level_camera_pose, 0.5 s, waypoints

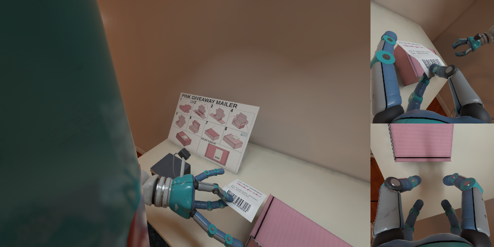R 391 283 -28, 3 96 27, 100 -3 -3, 53, tips 0 -33 123, 33 0 123, 0 33 123, -32 0 123. L 86 283 159, 99 12 -7, 12 -99 0, 0, tips 0 4 123, 75 0 122, 0 -5 122, -76 0 122. Base. Head 60 30. Camera 458, -1 48 88, 100 2 0
R598571243503596527600497497053t500500500i500500500m500500500r500500500 L522571290599512493512401500000t500500500i500500500m500500500r500500500 B500500500 E500500

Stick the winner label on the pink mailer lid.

R598571243503596526600497497053m500501500 L547572277599514492514401501000t500490493m500514492
